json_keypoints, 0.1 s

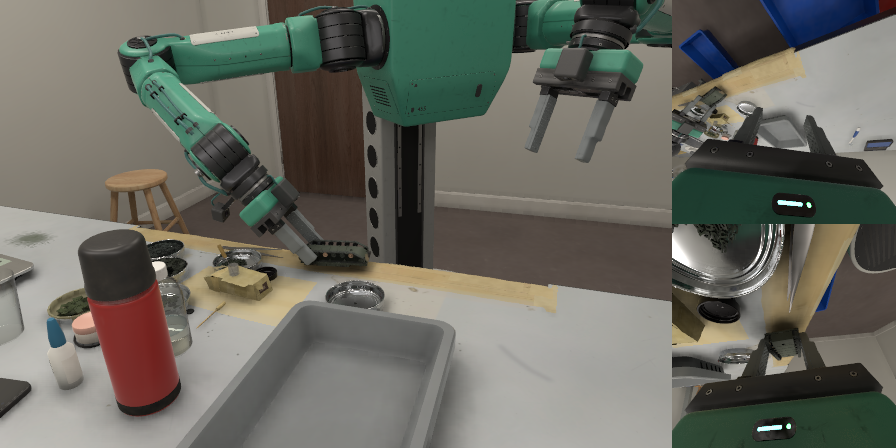R 448 -465 779, 35 54 -76, -83 56 1, 45. L 660 -186 951, 10 -42 -90, 97 23 0, 62. Camera 1147 -675 1122, -87 32 -38, 36 93 -6
{"right": {"points": [405.8, -529.9, 870.3, 475.3, -483.1, 778.5, 421.4, -447.1, 778.9]}, "left": {"points": [648.7, -135.0, 1058.9, 700.1, -176.3, 950.6, 620.5, -195.1, 950.9]}}

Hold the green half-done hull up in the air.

{"right": {"points": [409.9, -524.9, 894.0, 476.8, -476.4, 802.2, 427.8, -443.7, 802.6]}, "left": {"points": [650.6, -135.9, 1052.0, 697.9, -184.7, 945.1, 617.0, -196.5, 945.9]}}
